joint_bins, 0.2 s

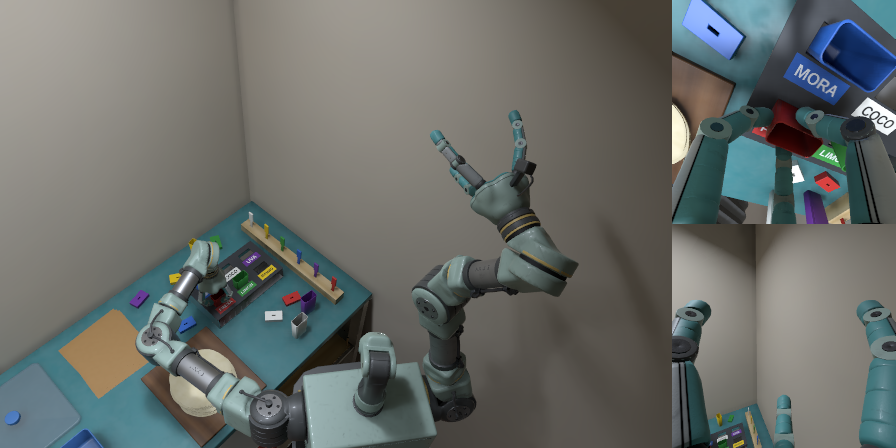R joints 164 -16 33 56 33 -147 165, 230 -145 981, 96 21 18, 27 -86 -44, 142, tips 0 -82 147, 71 41 147, -71 41 147. L joints 77 52 -72 85 -137 117 1, 543 365 90, 2 -3 -100, 99 16 1, 27, tips 0 22 147, 18 -10 146, -19 -11 147. Torso joints 380. Base. Camera -376 213 1533, 63 -15 -76, -15 -99 7

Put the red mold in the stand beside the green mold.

128 128 128 128 128 128 128 255 128 128 128 128 128 128 128 128 128 128 128 128 128 128 128 128 57 128 132 129 133 126 129 123 124 129 128 128 128 128
